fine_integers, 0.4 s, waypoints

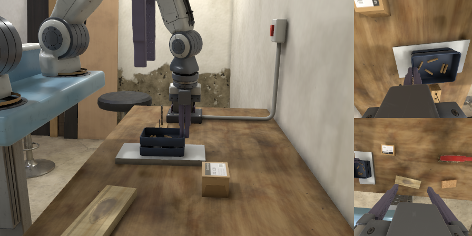R 572 -210 315, 0 0 -100, 0 -100 0, 80. L 616 144 73, -1 13 -99, -100 -2 1, 2. Camera 665 -758 367, -7 96 -27, 100 8 1
57161,-21042,31470,31416,11,-5,8000,61595,14443,7283,-21837,21331,1462,186

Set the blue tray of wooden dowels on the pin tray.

57144,-21039,31490,31415,11,-4,8000,61573,14470,6957,-21890,21371,1372,1338
